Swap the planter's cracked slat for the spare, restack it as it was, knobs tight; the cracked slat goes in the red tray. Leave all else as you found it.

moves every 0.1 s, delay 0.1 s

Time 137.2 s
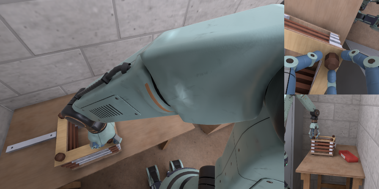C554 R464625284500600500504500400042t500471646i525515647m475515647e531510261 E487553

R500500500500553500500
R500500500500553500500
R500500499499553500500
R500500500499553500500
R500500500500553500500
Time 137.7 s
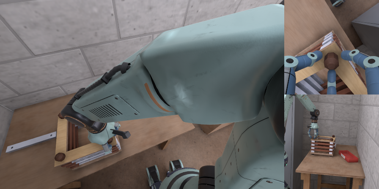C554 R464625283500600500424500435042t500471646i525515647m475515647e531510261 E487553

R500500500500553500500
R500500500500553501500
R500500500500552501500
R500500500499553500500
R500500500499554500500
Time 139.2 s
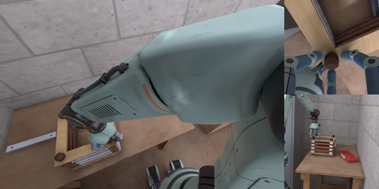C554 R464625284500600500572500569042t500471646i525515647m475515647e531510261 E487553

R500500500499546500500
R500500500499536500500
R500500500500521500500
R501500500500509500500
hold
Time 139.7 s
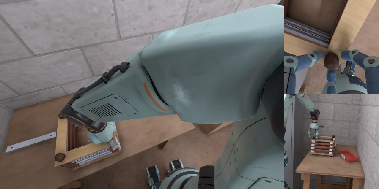C554 R464625283500600500598500521042t500471646i525515647m475515647e531511261 E487553

R500500500
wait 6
R500501500
hold
R500500500
hold
Rt500504500i496497500m505497500
R500500500500499500500
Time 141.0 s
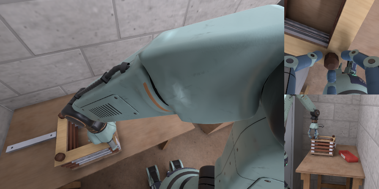C554 R464625283500600499598500520042t500471646i525515647m475515647e531511261 E487553

R500501500t500504500i496497500
R500501500500498500500t500504500i496497500m505497500
R500501500t500504500i496498500
R500501500500498500500t500504500i496498500
R500501500501491500500t500502499i496498498m504498498
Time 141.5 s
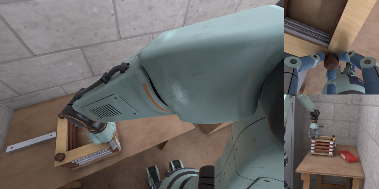C554 R464625283500600499597500522029t500477646i520511647m481511647e531511261 E487553

R500500500501478500500t500506498i492495496m509495496
R500500500500465500500t500510495i488492493m514492492
R500500500500454500500t500508497i490493495m511495495
R500499500500448500500t500506497i492494496m509496496
R500499500500448500500t500507497i491493495m510496495
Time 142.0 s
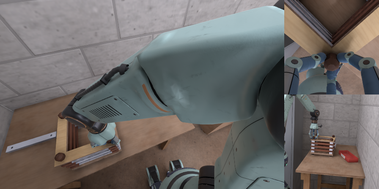C554 R464626283500600500574500567024t500479646i517510646m483509646e531511261 E487553

R500499500501447500500t500508496i489492494m512495494
R500499500501446500500t500509496
R500499500500446500500
R500499500500448499500i489491494
R500499500501448499500
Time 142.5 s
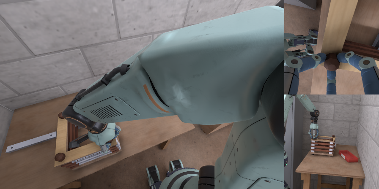C554 R464626284500600500484500599024t500480645i517511646m483509646e531511261 E487553

R500499500501446500500
R500499499500447500500
R500499499500447500500
R500499500500446500500
R500499499501447500500
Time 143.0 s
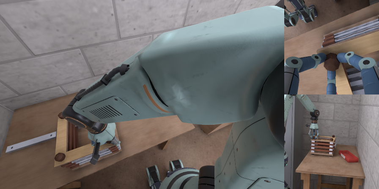C554 R464625283500600500408500540024t500480645i517510646m483509646e531511260 E487553

R500499499501447499500
R501499500500447499500i490490494m513496494
R501499500500447500500
R501499499501446500500
R501499499501446500500
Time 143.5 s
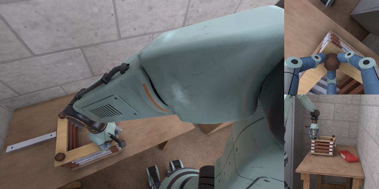C554 R464625284499600500423500437024t500480645i517510646m484509646e531510261 E487553

R501499500500447499500
R501499500500447499500
R501499500501447500500
R501499500501452500500
R501500500500459500500
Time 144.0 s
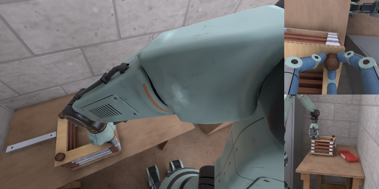C554 R464625284500600500503500400024t500480645i518510646m484510646e531511261 E487553

R501499500500471500500
R501498501500487500500
R501497500
Rt500507497i490492494m510496496
Rt500509496i488491493m511495495
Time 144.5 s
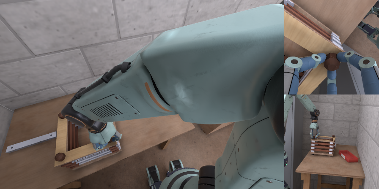C554 R464624283500600500545500411024t500480645i518509646m484510645e531510261 E487553

Rt500508497i489492494m510496496
Rt500509497i488492494m511495495
R501495501t500507497i490493495m509497496
R501486501t500506498i492494496m507498497
R507478506500506500500t500507497i491493495m508497497
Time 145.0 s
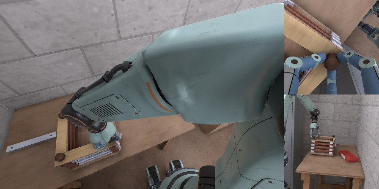C554 R464624283500600500544500410024t500479646i518509646m484509646e532510260 E487553

R518475515500516500500t500506498i492494496m507498498
R529477524500525500500
R537480529500532500500i491493496m507497497
R542488530500536499500t500508497i489493495m509496496
R546500528500539499500t500509496i488492494m510495495
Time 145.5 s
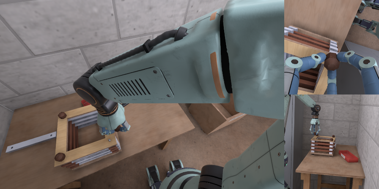C554 R475611293499600500512500401025t500479646i518509646m484510646e544508256 E487553

R546512524500539499500
R545523519500537499500t500509496m510495495
R545530516500536499500i487492493
R544533514501534499500
R544535514501534499500
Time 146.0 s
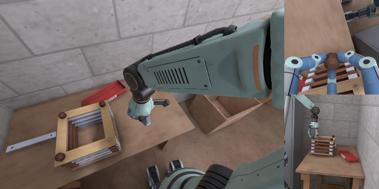C554 R500619305499600499444499417024t500480646i518509646m485510646e549507252 E487553

R543534513501534500500
R544535513500535500500
R544535513500534499500
R543535514500534499500
R543534514501534499500
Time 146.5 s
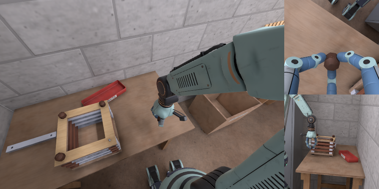C554 R524637313499600499405499467024t500480646i518509646m484509646e545508259 E487553

R544535513500534499500
R544535513500534499500
R538535512501530499500
R528536509501522499500
R516533505500512499500
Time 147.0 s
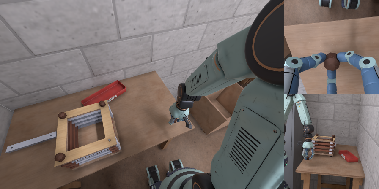C554 R546656320499600500404499528024t500480646i518509646m484509646e546515279 E487553

R506525502500505499500
R502517500
R500511499501500500500t500508497i489493495m508497497
R500507500t500506497i491494496m505498498
R500503500
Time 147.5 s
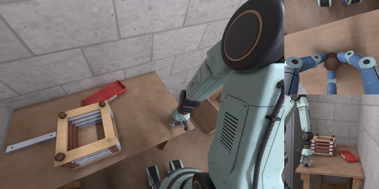C554 R550668321500600500408500539024t500480646i518510646m484510646e547523292 E487553

Rm506497497
Rt501507497i489493495m508496496
Rt501508497i488492494m509495496
Rt500504498i494496497m505498498
R500501500t500499500i500500501m500500501
R500500500t500498500i502501500m498501500
Rt500496500i503502500m496502500
R500500500t500492501i506504500m491505500
R500499500t500492501i506504500
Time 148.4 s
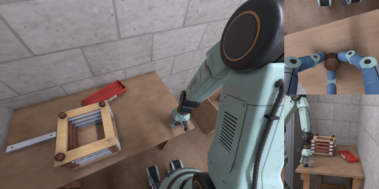C554 R550668321500600500408500539028t500477645i520511646m482510646e547523292 E487553

R500493500t500495501
R500483500
R498472499500502500500
R494463499500506500500
R490459499500511500500
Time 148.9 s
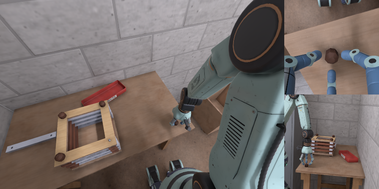C554 R549659321500600501409500541044t500470646i526515646m474515646e547516281 E487553

R486458498499515500500
R482457498499518500500
R482457499500519501500
R482457499500520501500
R482458499499519501500
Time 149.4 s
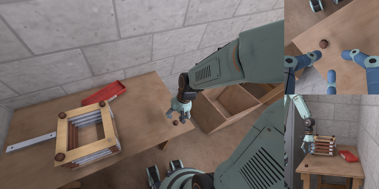C554 R542638320500600501423500564044t500470646i526515646m474515646e546509262 E487553

R482457499499519500500
R482457498500519500500
R480461497500519501500
R478466496499519501500
R474472494499519501500
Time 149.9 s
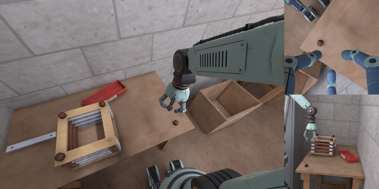C554 R531613319500600501454500589044t500470646i526515646m474515646e549506244 E487553

R469479491500519501500
R465486488500519501500
R461493485499519501500
R458498484499519501500
R457500483500519501500
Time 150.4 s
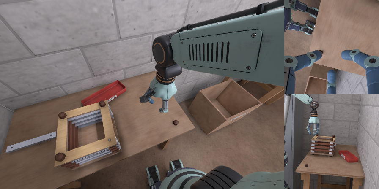C554 R514604313501600500485500599044t500470646i526515646m474515646e553506243 E487553

R457500483500519501500
R457501483499519501500
R456501482499519501500
R456501482499519501500
R457501482499519501500
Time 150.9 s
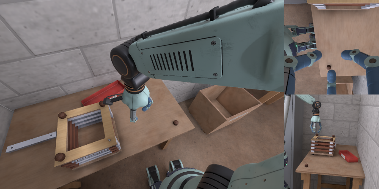C554 R491604304501600500521499598044t500470646i526515646m474515646e551507250 E487553

R456501483500519501500
R456501483500519501500
R456501483499520502500
R457501483499519502500
R456500482500519501500
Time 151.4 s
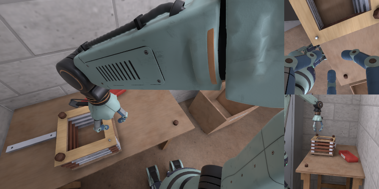C554 R467604294501600500554499584044t500470646i526515646m474515646e540508258 E487553

R457500482500519501500
R457502482499519501500
R459504482499519501500
R460506480500519501500
R462510478500519501500
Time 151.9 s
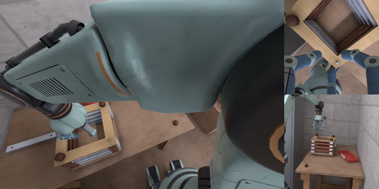C554 R443605284501600500580500559044t500470646i526515646m474515646e523513261 E487553

R465514477500519501500
R468517478499518501500
R470519478499517501500
R476517480500514500500
R483512485500510500500
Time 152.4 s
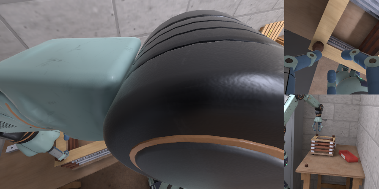C554 R425613272500600500596500528044t500470646i526515646m474515646e506520260 E487553

R490507492500507501500
R495503496
R498501498500501501500
hold
hold
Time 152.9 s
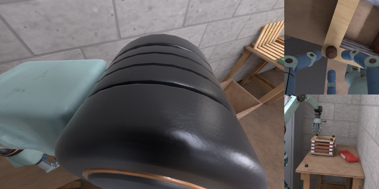C554 R419616267500600500598500517044t500470646i526515646m474515646e501522259 E487553

R500509501
R500518500
R500521500
R500518500
R500511500500501500500
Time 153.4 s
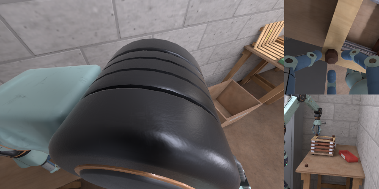C554 R419623267500600500599500517044t500470646i526515646m474515646e499524259 E487553

R500506500
hold
R500501500
hold
hold
R500500500500499500500t500506500i496498500m505497500
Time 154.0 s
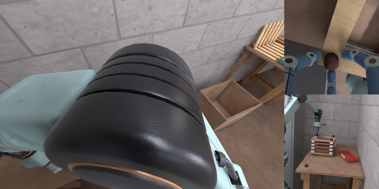C554 R419626267500600500599500516044t500470646i526515646m474515646e498525259 E487553

R500500500500498500500t500502500i499500500m502499500
R500500500500498500500t500507498i492496498m509495497
R500500500500498500500t500505500i497498500m504498500
R500501500t500504501
R500501500500499500500t500502501i498499501m501499501
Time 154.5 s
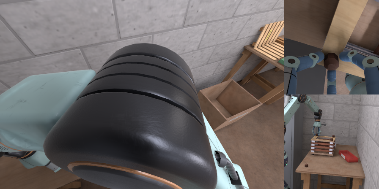C554 R419626267500600500598500519031t500476645i521512645m480511645e498525259 E487553

R500501500500498500500t500503500m503498501
R500501500500496500500i497498501
R500500500500485500500i499499499m502499499
R500500500500472500500t500508497i491495496m510494495
R501500500500460500500t500515493i484491491m517491490
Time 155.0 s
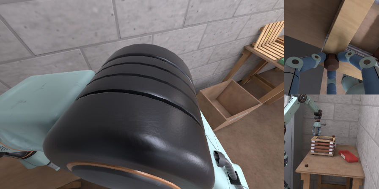C554 R419626267500600500593500536027t500479647i519511646m482510647e498525260 E487553

R501500500501452500500m518491490
R500499501501450500500t500515492i484488490m520494489
R500498501500448499500i484485490m521496490
R500499501500448499500i485485490
R500499501501448500500m522496489
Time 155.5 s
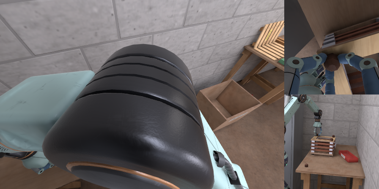C554 R419627267501600500538500592023t500481645i516512645m482506645e497525260 E487553

R500498501501448501500
R499498500500449500500
R499498500500449500500
R499498500500448500500
R499498500500447500500i483485489m521496490
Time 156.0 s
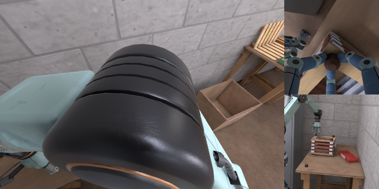C554 R420627267500600500446500584022t500481645i517511645m484508645e498525259 E487553

R499498500501448500500
R499498499501448500500
R499498499500449500500
R500499499500449500500
R500499498501449500500
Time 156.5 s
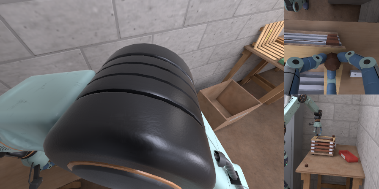C554 R419627267500600500400500501022t500481645i518510645m485509645e498525259 E487553

R500498498501449500500
R500498498500448500500
R501499498500449499500
R501499498501448500500
R502498499501448500500
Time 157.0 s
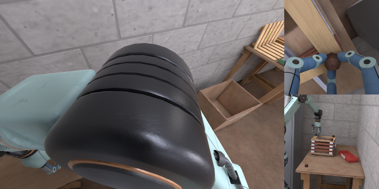C554 R419627267500600500451500413022t500482645i518510645m485509645e498525259 E487553

R502498499501448500500
R502499499501449500500
R502499500500450500500
R502499500500455499500
R502499500501465500500
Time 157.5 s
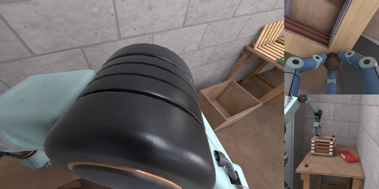C554 R419627267500600499542499409022t500482645i518510645m485509646e498525260 E487553

R502499501501479500500
Ri482487489m520496489
hold
hold
R502498501500501500500t500507497i490493495m510498495
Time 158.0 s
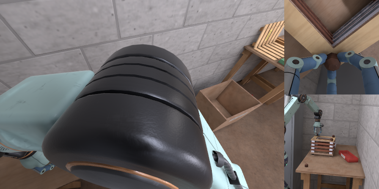C554 R419627267500600500564500423022t500482645i518510645m485509645e498525260 E487553

R502498501500502500500t500499500i500499500m500499500
Rt500498500i502501500m498501500
R502498501500502500500t500496500i504502500m497502500
R501498501500503500500t500493500i506504500m494505500
R500498500500505500500t500492500m493505500
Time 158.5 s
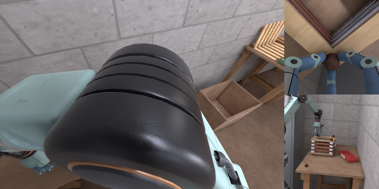C554 R419626267500600500562500422030t500478646i521511646m480511646e498525259 E487553

R500499500500516500500t500494501i503502501m494504500
R500500500500529500500i501501501m497502501
R500500500500541500500
R500500500500549500500
R500500500499552501500
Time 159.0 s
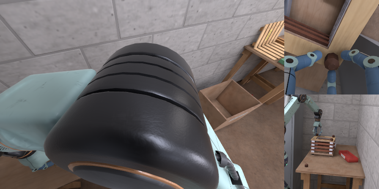C554 R419626267500600500517500401043t500471647i525514647m474515647e498525259 E487553

R500500500499553501500
R500500500499552500500
R500501500500553500500
R500501500500553500500
R500500500499553500500
